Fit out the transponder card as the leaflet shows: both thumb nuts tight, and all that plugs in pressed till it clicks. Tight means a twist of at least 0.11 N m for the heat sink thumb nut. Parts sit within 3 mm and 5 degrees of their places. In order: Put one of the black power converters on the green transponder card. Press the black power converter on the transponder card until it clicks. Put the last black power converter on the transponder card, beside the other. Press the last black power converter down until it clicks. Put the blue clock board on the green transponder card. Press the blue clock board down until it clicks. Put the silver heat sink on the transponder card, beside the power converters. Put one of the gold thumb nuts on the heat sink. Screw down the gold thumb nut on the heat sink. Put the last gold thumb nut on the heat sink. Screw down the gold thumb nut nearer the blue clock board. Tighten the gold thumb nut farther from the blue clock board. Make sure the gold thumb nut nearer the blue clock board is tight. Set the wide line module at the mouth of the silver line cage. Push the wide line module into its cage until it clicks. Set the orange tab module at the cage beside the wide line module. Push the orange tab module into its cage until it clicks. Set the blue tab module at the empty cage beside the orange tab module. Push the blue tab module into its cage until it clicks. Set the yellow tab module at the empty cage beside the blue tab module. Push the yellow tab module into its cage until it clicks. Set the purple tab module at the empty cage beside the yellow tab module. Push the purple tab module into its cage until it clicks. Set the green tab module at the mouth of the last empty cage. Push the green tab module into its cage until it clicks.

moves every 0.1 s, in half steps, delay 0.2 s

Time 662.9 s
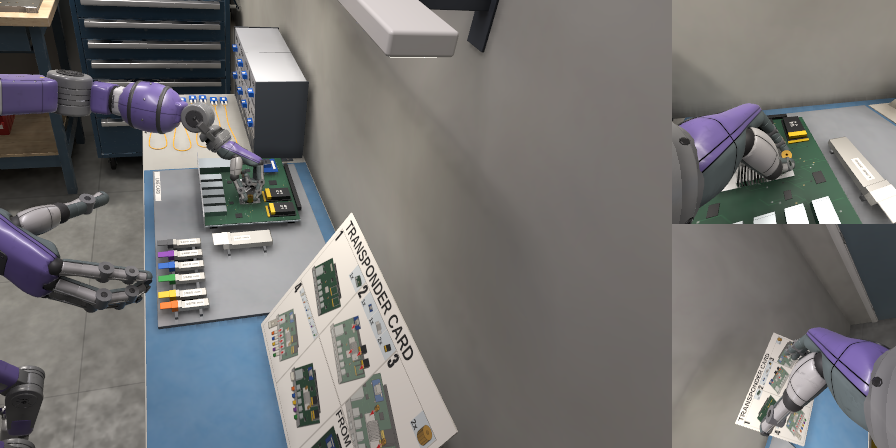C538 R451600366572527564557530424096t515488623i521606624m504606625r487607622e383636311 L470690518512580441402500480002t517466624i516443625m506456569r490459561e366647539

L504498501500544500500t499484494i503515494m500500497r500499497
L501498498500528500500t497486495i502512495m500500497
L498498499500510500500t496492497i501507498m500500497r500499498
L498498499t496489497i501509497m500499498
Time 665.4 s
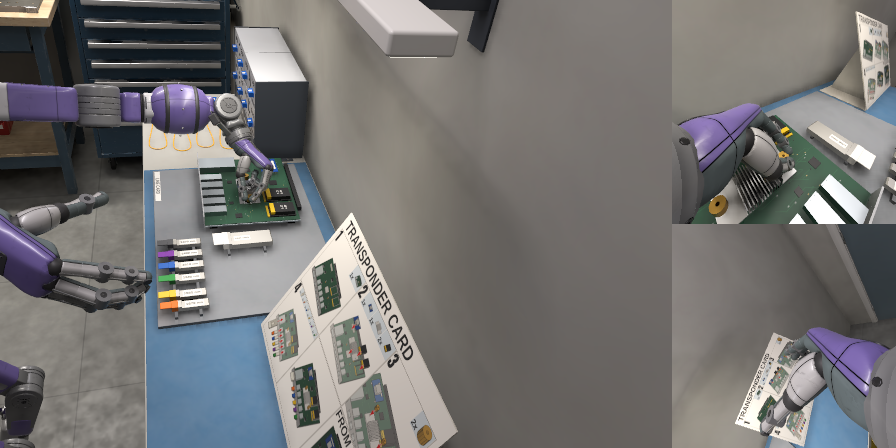C538 R451600366572526564557530424096t515488623i521606624m504606625r487607622e383636311 L470690516489579440402500518000t516464623i518447624m507455563r490457556e386643523

Lt499499499i500496500m500501503r500503506
Lt498508501i498486502m500501509r500502506
Lt497510501i497485502r500502507
Lt497509501i498487501r500501505
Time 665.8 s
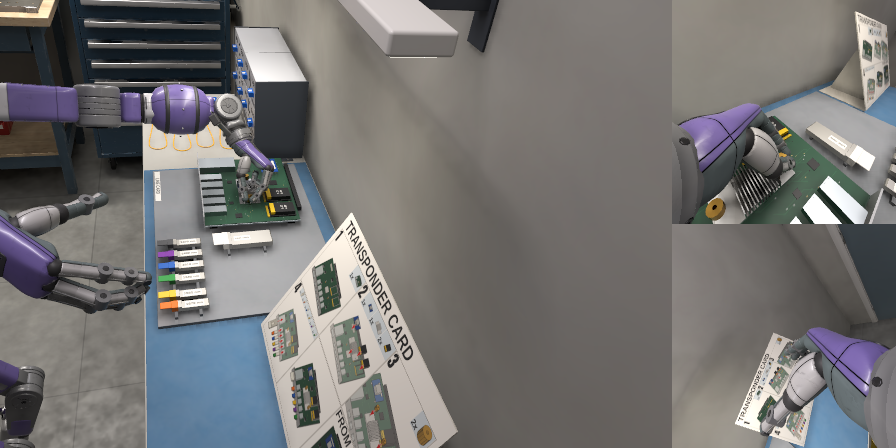C538 R451600366572526564557530424096t515488623i521606624m504606625r487607622e383637311 L471690517489580440402500518001t518466624i517444624m507456565r490459560e386643523

Lt498504500i499495500m500501503
Lt499501500i500499500m500500502
Li500502500
Lt500499500
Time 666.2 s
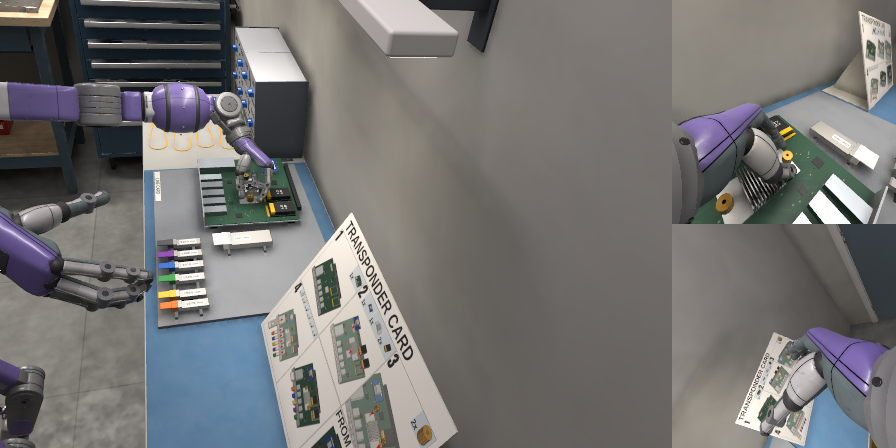C538 R451600366572527564557530424096t515488623i521606624m504606625r487607622e383637311 L471690518490580441401500517016t515474624i515431625m507457573r490460566e386643523

L499498502
L499494502
L500490500
L501488498
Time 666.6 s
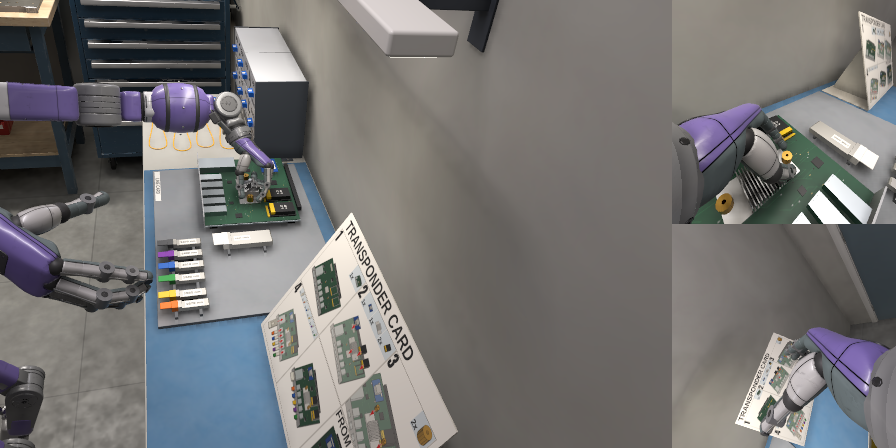C538 R451600366572527564557530424096t515488623i521606624m504606625r487607622e383637311 L470690519490580441401500517014t515474624i515432625m507456574r490460566e386643524

L500488500
L500488500
L500492500
L500496500
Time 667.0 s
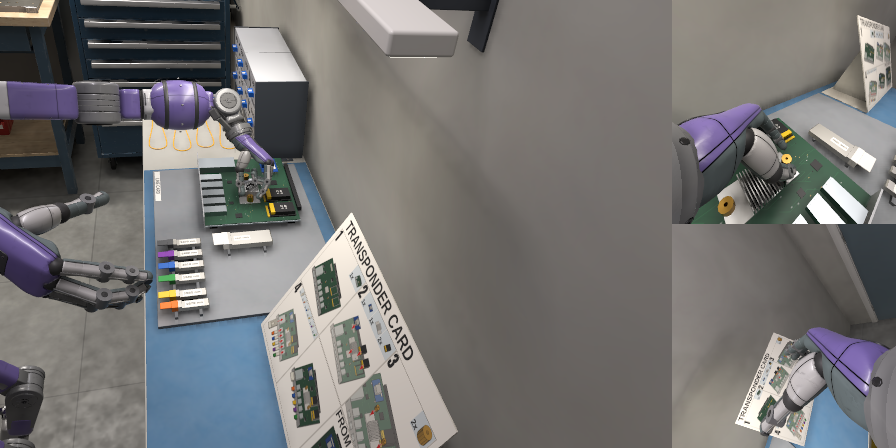C538 R451600366572527564557530424096t515488623i521606624m504606625r487607622e383637311 L471687518490580441401500517014t515474624i515432625m507456574r490460566e385642525

hold
hold
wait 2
L499502502500492500500t501497499i501503499
L497502500500484500500t502487497i502512497m500500498r500499498e457514540
